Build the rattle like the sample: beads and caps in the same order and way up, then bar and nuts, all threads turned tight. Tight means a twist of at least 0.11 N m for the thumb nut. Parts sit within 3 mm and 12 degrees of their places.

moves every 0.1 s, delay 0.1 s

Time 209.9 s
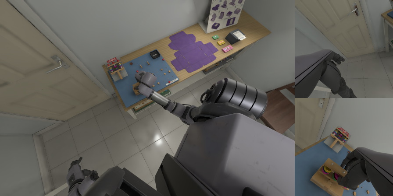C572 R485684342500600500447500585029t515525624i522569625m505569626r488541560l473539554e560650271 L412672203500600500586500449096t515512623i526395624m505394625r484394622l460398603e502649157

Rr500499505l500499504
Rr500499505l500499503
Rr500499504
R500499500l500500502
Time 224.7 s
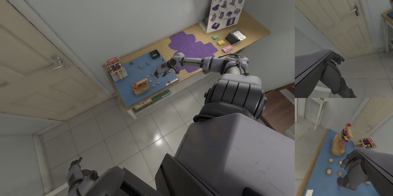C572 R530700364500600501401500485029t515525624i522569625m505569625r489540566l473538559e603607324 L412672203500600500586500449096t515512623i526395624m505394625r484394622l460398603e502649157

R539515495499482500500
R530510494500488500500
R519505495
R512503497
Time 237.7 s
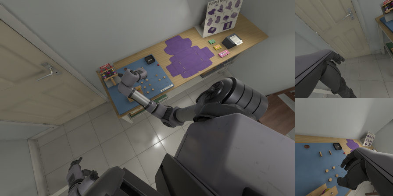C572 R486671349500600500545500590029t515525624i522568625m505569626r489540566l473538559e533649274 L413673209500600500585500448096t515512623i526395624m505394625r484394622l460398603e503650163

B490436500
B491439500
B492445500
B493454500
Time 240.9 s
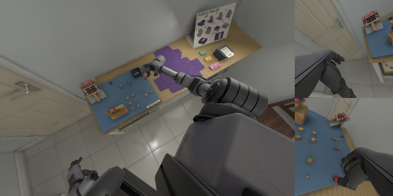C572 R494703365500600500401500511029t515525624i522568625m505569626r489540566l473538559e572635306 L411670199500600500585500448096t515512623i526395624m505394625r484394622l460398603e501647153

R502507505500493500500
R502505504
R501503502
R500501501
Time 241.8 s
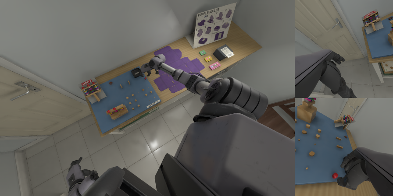C572 R495706367500600500400500502029t515525624i522568625m505569626r489540566l473538559e568633309 L411670199500600500585500448096t515512623i526395624m505394625r484394622l460398603e501647153

R499517496
R499516497
R500514499
R500511500
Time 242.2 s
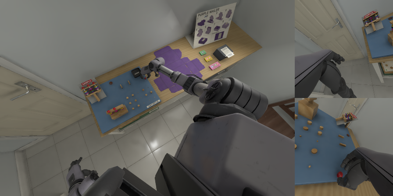C572 R495713366500600500400500502029t515525624i522568625m505569626r489540566l473538559e564635308 L411670199500600500585500448096t515512623i526395624m505394625r484394622l460398603e501647153

R500507500
R500504500
hold
hold
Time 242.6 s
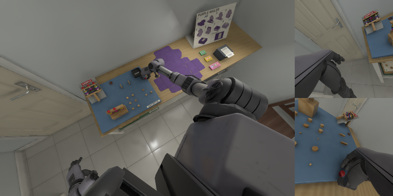C572 R495716366500600500400500502029t515525624i522568625m505569626r489540566l473538559e562635308 L411670199500600500585500448096t515512623i526395624m505394625r484394622l460398603e501647153

R500500500
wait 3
Rt500504500i500497500m500496500
Rt500505500i500496500m500494500
Rt500505500i500496500
Rt500505500i500496500m500494500
Rt500504500i500496500m500495500
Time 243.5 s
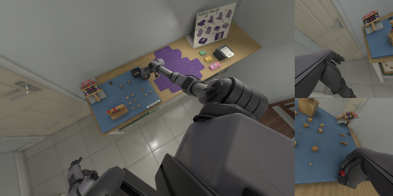C572 R495716366500600500400500502019t515530624i522565625m505564626r489540566l473538559e562635308 L411670199500600500585500448096t515512623i526395624m505394625r484394622l460398603e501647153

Rt500504500i500496500
Rt501506498m500497498
Rt501513495i500495498m500493496r500500497l500500498
R500499500t501512496m500494497
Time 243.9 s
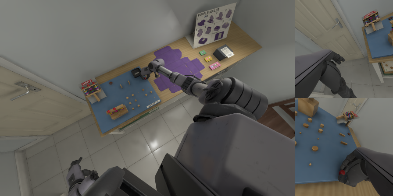C572 R495716366500600500400500502013t515533624i522561625m505560626r489540566l473538559e562635308 L411670199500600500585500448096t515512623i526395624m505394625r484394622l460398603e501647153

R500497500i500495498m500494498r500500497l500500497
R500495500t501512496i500494498m500493497r500500497
R500492500t501514496i499493498m500492497l500500498
R500490499r500500497l500500498
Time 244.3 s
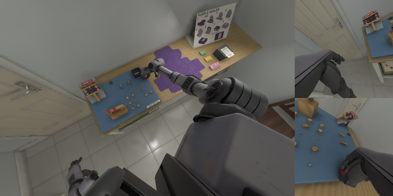C572 R495715366500600500400500502011t515535623i522561625m505560625r489540562l473538557e563635308 L411670199500600500585500448096t515512623i526395624m505394625r484394622l460398603e501647153

R500490499t501513496r500501497l500500498
R500492500
Rt501511496i500495498m500494497r500501497l500501498
Rt501510497i500496499m500494498r500501498l500501498
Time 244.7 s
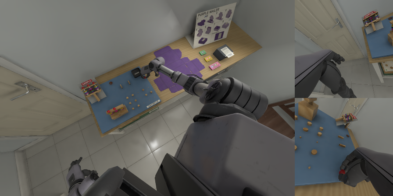C572 R494710366500600500400500502010t515535624i522560625m505559625r488541558l473538554e566635308 L411670199500600500585500448096t515512623i526395624m505394625r484394622l460398603e501647153

Rt501509497m500495498l500501498
Rr500501499l500501498
R500498500r500501499 L500498500
R500494500t500508498l500501499e500494500 L500494500e500494500
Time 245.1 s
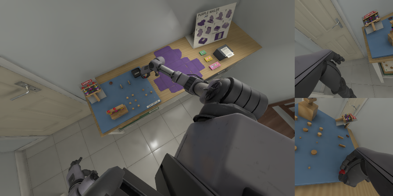C572 R495710366500600500400500502011t515535624i522561625m505560625r488542556l472539552e566635308 L411670199500600500585500448096t515512623i526395624m505394625r484394622l460398603e501647153

R500487500e499486500 L500488500e500487500
R500481500e499481500 L500481500e500481500
R500476500e502479501 L500476500e499479500
R500474500e503478501 L500474500e498479501
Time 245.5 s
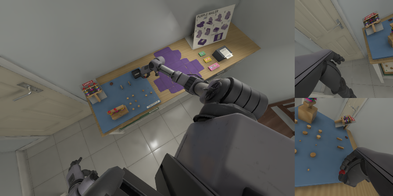C572 R496708367500600500400500501011t515534624i522560625m505560625r488543556l472540551e568632310 L414668200500600500586500448096t515512623i526395624m505394625r484394622l460398603e504645154

R500476500e501478501 L500476500e499479501
R500479500t501509497i500497499e500479500 L500479500e500479500
R500480500e499479500 L500480500e500479500
R500479500e499479500 L500479500e500479500
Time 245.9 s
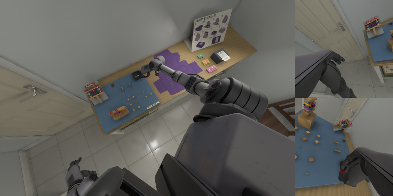C572 R492713366500600500400500501011t515534624i522560625m505560625r488543556l472540551e565639308 L410673198500600500586500448096t515512623i526395624m505394625r484394622l460398603e500651153

R500479500i500496499e499479500 L500479500e500479500
R500480500e499479500 L500480500e500479500
R500479500t501510497e500479500 L500479500e500479500
R500479500m500494498e500479500 L500479500e500480500
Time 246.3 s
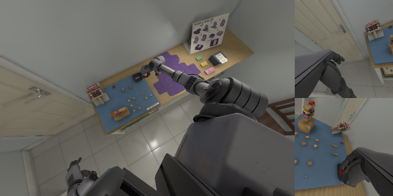C572 R491713373500600500400500502011t515534624i522560625m505560625r488543556l472540551e563638315 L407673206500600500585500448096t515512623i526395624m505394625r484394622l460398603e496651160

R500479500i500495498e500479500 L500479500e500479500
R500480500e499479500 L500480500e500479500
R500482500e498480500 L500482500e501479500
R500486500e496481499 L500487500e502480500
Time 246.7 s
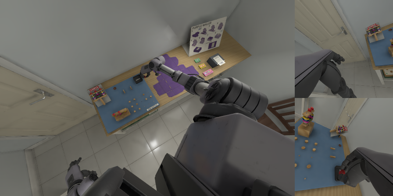C572 R495710372500600500400500500011t515534624i522560625m505560625r488543556l472540551e568636315 L414670204500600500586500449096t515512623i526395624m505394625r484394622l460398603e504649159

Re496488499 L500493500e502487500
R500498499t501511497m500494497
hold
hold
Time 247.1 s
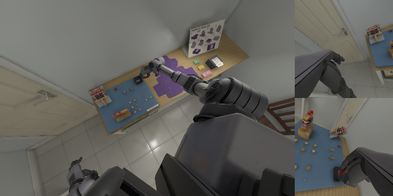C572 R498717369500600500400500503011t515534624i522560625m505560625r488543556l472540551e569641310 L414677202500600500585500448096t515512623i526395624m505394625r484394622l460398603e504653156

hold
hold
B501503500
B504511500
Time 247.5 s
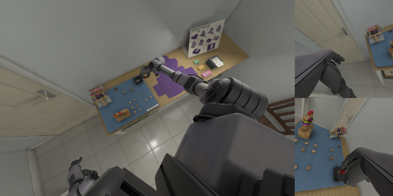C572 R498716369500600500400500503010t515534624i522560624m505559625r488543556l472540551e569641310 L414676202500600500585500448096t515512623i526395624m505394625r484394622l460398603e504653156

R499500500 B508522500
B511533500
B514542501
B518550501
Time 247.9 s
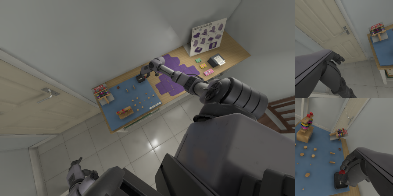C572 R493714371500600500400500501010t515534624i522560624m505559625r488543556l472540551e566639316 L412675203500600500586500449096t515512623i526395624m505394625r484394622l460398603e504651160

B520556500
B522561500
B522563501
B522562501
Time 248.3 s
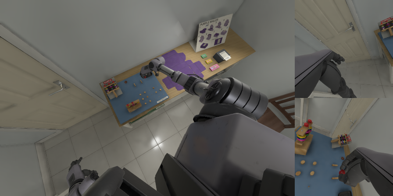C572 R490713368500600500400500502010t515534624i522560624m505559625r488543556l472540551e562638311 L408673201500600500586500448096t515512623i526395624m505394625r484394622l460398603e498650155

B522562500
B520558500
B518554500
B516547501
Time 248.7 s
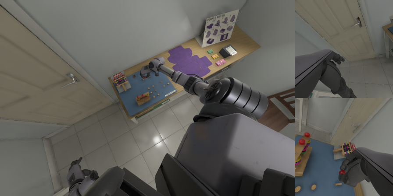C572 R493716367500600500400500501010t515534624i522560624m505559625r488543556l472540551e567640312 L412676200500600500586500449096t515512623i526395624m505394625r484394622l460398603e504652156

B513537501
B510528500
B506517500
B503507500
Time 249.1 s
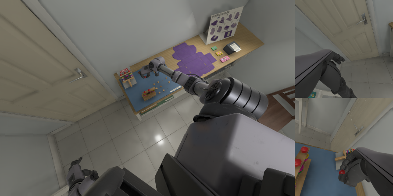C572 R495714372500600500400500502010t515534624i522560624m505559625r488543556l472540551e568639315 L413674205500600500586500448096t515512623i526395624m505394625r484394622l460398603e504651160

hold
hold
hold
hold
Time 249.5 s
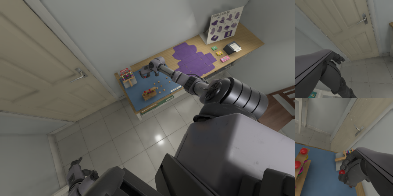C572 R495714371500600500400500502010t515534624i522560624m505559625r488543556l472540551e567639314 L413674204500600500586500448096t515512623i526395624m505394625r484394622l460398603e503651158

hold
R505500495
R511501488500501500500
R521502478500505500500
R528502470500509500500
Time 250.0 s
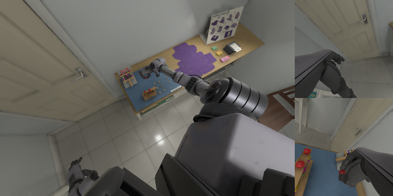C572 R498714369500600500400500502010t515534624i522560624m505559625r488543556l472540551e570639312 L413674204500600500586500448096t515512623i526395624m505394625r484394622l460398603e503651158

R532503466500510500500
R529502469500509500500
R521501477499507501500
R514501484499504501500
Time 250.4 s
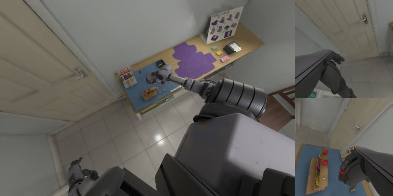C572 R510715356500600501401500516010t515534624i522560624m505559625r488543556l472540551e589637303 L413674204500600500586500448096t515512623i526395624m505394625r484394622l460398603e502651158

R508501491500502500500
R505501495
R502500498
hold
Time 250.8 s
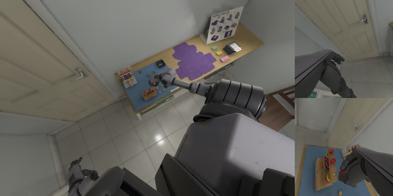C572 R514716351500600500402500520010t515534624i522560624m505559625r488543556l472540551e595635299 L413674204500600500586500448096t515512623i526395624m505394625r484394622l460398603e503651158

R501500500
hold
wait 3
R500501495
R501502491
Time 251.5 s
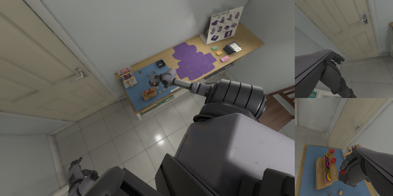C572 R515715351500600500402500520010t515534624i522560624m505559625r488543556l472540551e596635299 L413674204500600500586500448096t515512623i526395624m505394625r484394622l460398603e503651158

R502503490
R501502493
R500503495
R500504497
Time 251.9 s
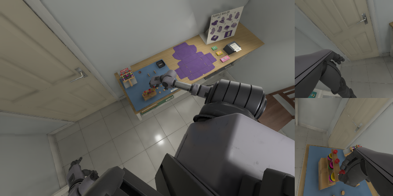C572 R515716347500600500402500520010t515534624i522560624m505559625r488543556l472540551e596636297 L413674204500600500586500448096t515512623i526395624m505394625r484394622l460398603e503651158

R501504499
R500503500
R500503500
R500503500
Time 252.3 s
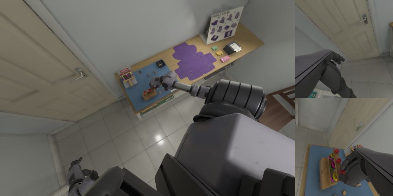C572 R515718346500600500402500520010t515534624i522560624m505559625r488543556l472540551e596637295 L413674204500600500586500448096t515512623i526395624m505394625r484394622l460398603e503651158

hold
R500502500500501500500
R500502500500507500500
R500501500500514500500
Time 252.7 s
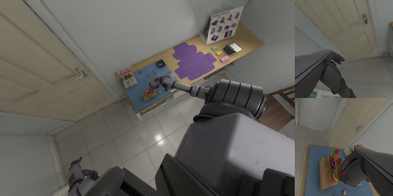C572 R515719347500600500402500521010t515535624i522560625m505560625r488543556l472540551e595638294 L413674204500600500586500448096t515512623i526395624m505394625r484394622l460398603e503651158

R500500499500524500500
R499500499500533500500
R499500499500542500500
R499500499500546500500
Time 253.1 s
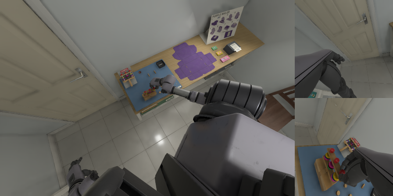C572 R515719346500600499419500558010t514535624i522560625m505560625r488543556l472540551e592643282 L413674204500600500586500448096t515512623i526395624m505394625r484394622l460398603e503651158

R499500499501548500500
R499500500501549499500
R498500500501550499500
R499500501500549499500
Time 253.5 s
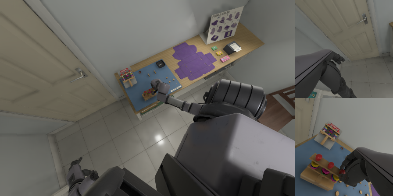C572 R515719346500600499476501597010t514535624i522561625m505560625r488543556l472540551e579649271 L413674204500600500586500448096t515512623i526395624m505394625r484394622l460398603e503651158

R499500500500543500500
R499500500501535499500
R499500500500526499500
R499500501500518499500
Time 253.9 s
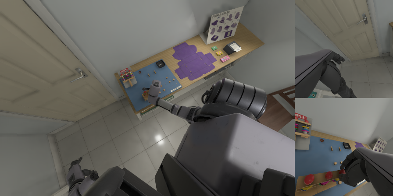C572 R514719346499600500529500596010t514535624i522561625m505560625r488543556l472540551e568651270 L413674204500600500586500448096t515512623i526395624m505394625r484394622l460398603e503651158

R500500500500509500500
R500500500500503500500
hold
R500500500
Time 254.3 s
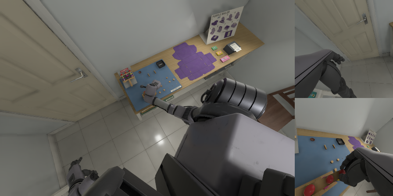C572 R514719347499600500544500590010t514535624i522561625m505560625r488543556l472540551e563652271 L413674204500600500586500448096t515512623i526395624m505394625r484394622l460398603e503651158

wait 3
R501500500
hold
Rt503510497
hold
Rt502506498i500497499m500495498
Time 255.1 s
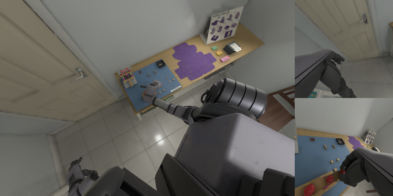C572 R514719347499600500544500590010t515535624i522561625m505560625r488543556l472540551e563652271 L413674204500600500586500448096t515512623i526395624m505394625r484394622l460398603e503651158

Rt500503499i500499500m500498499
Rt499500500i500499500m500501500
Rt499500500i500501500
Rm500501500
Rt500499500i500501500m500501500
Ri500501500m500501500
R500498500t500494500i501505500m500505500
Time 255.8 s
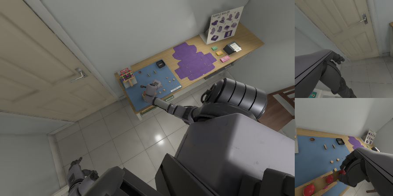C572 R515719347500600500544500590015t515533624i522562625m505562625r488543556l472540551e564652271 L413674204500600500586500448096t515512623i526395624m505394625r484394622l460398603e503651158

R500496500t500493500i501507500m500506500r500498505l500499504
R500491500r500497506l501498505
R500486500i500502500r500498508l501498506
R500484500500492499500r500499506l500499504
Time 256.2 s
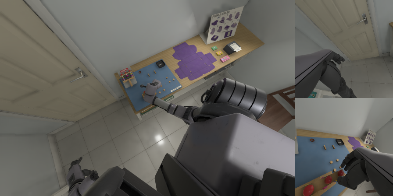C572 R515716347500600500544500590027t515526624i522569625m505568625r489540561l473538555e564652271 L413674204500600500586500448096t515512623i526395624m505394625r484394622l460398603e503651158

R500486500500476499500r500500504l500500503
R501490500500462500500l500500502
R502493501499451500500
R501495501499446500500
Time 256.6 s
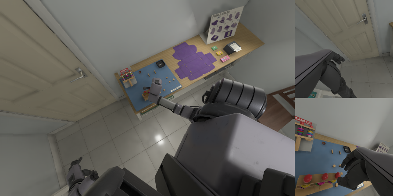C572 R515711347501600500495500600027t515526624i522568625m505568625r489540566l473538559e578649271 L413674204500600500586500448096t515512623i526395624m505394625r484394622l460398603e503651158

R501496501500444501500
R501498500500445502500
R501501501500446501500
R501502501500448501500
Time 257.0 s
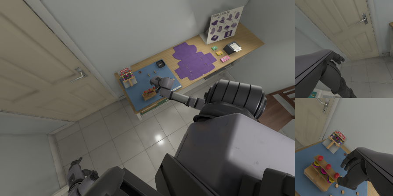C572 R515710347501600500424501565027t515526624i522568625m505568625r489540566l473538559e596640284 L413674204500600500586500448096t515512623i526395624m505394625r484394622l460398603e502651158

R500503501499449501500
R501503501499450500500
R500503501499450500500
R500502501499450500500
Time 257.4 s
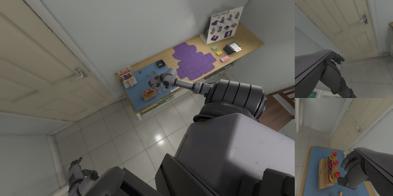C572 R516712347501600501400501497027t515526624i522568625m505568625r489540566l473538559e598632303 L413674204500600500586500448096t515512623i526395624m505394625r484394622l460398603e503651158

R499502501498447501500
R499502501498445501500
R499502500499444500500
R499503499499444500500
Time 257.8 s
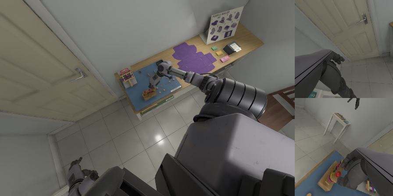C572 R516713347500600501425501434027t515526624i522568625m505568625r489540566l473538559e587633312 L413674204500600500586500448096t515512623i526395624m505394625r484394622l460398603e503651158

R499503500499444499500
R499503500499444499500
R499503499499448498500
R500504499500452498500
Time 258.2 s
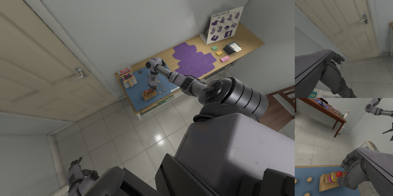C572 R516715347499600500506500400027t515526624i522568625m505568625r489540566l473538559e556641312 L413674204500600500586500448096t515512623i526395624m505394625r484394622l460398603e503651158

R499506499500467498500
R500510499500483498500
R501510500500494499500
R500507500
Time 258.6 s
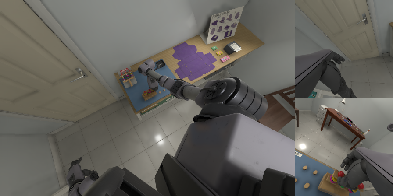C572 R515718347500600500537500407027t515526624i522568625m505568625r489540566l473538559e546642309 L413674204500600500586500448096t515512623i526395624m505394625r484394622l460398603e503651158

R500504500
hold
hold
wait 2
R499500500500494500500t500502500i500499500m500498500
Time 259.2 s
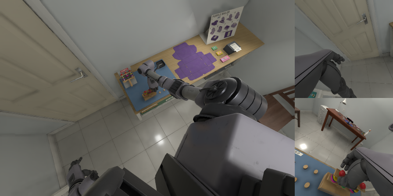C572 R515719347500600500537500407027t515526624i522568625m505568625r489540566l473538559e545642309 L413674204500600500586500448096t515512623i526395624m505394625r484394622l460398603e503651158

R499500500500489500500t501503499i500500501m500498499
R498500500500489500500t501509498i500497499m500495498r500500498l500500499
R500500500500491500500t500500501i500499500m500499500r500500501l500500501
R500500500500490500500t500502500i500498500m500499500r500500501l500500501
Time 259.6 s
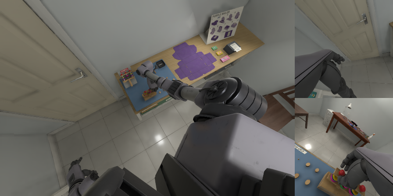C572 R515719347500600500548500412022t515529623i522568625m505566625r489540565l473538559e543642307 L413674204500600500586500448096t515512623i526395624m505394625r484394622l460398603e503651158

R500500500500488499500t500506498i500496499m500497499r500501498l500500498
R500500500500492499500t500498500i500500501m500501500r500500501l500500499
R500500500m500502501r500500501l500500501
Rt500494502i500502501l500500502
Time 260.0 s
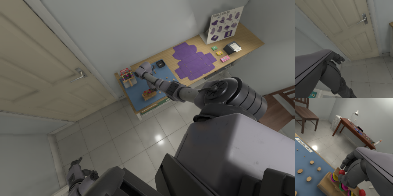C572 R515719347500600500560500420018t515531623i522565625m505564624r489540565l473538558e540643306 L413674204500600500586500448096t515512623i526395624m505394625r484394622l460398603e503651158

Rt500497501l500500501
Rt500501500i500496499m500499500
Rt500506500i499494500m500495500
hold
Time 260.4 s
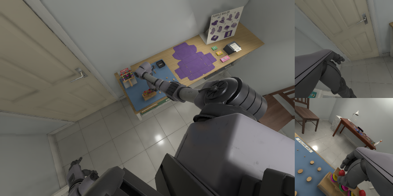C572 R515719347500600500560500420022t515528624i522564625m505565625r489540566l473538560e540643306 L413674204500600500586500448096t515512623i526395624m505394625r484394622l460398603e503651158

Rt500505500i500496500m500495500
R500500500500502500500t500504499m500498499
R500500500500509500500t501511497i500494498m500496498r500500498l500500498
R500500500500516500500t501514495i499493497m500495497r500500497
